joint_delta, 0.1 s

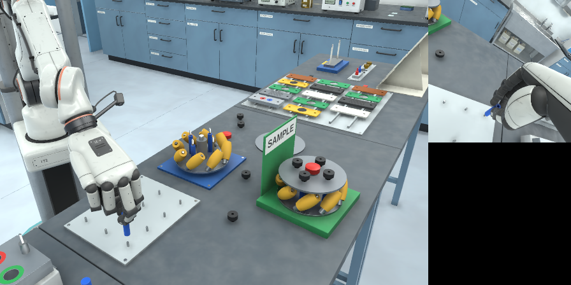R joints 1 23 92 7 33 -31, 753 42 97, 1 0 -100, 98 19 1, 2, tips 22 54 176, 34 76 178, 9 77 177, -14 57 86, -29 57 78. Torso joints 464. Camera 1399 -117 616, -75 45 -48, 53 85 -2

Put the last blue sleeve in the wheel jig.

R485475504526539425498t500507498i499496499m500496498r499501496l500500497
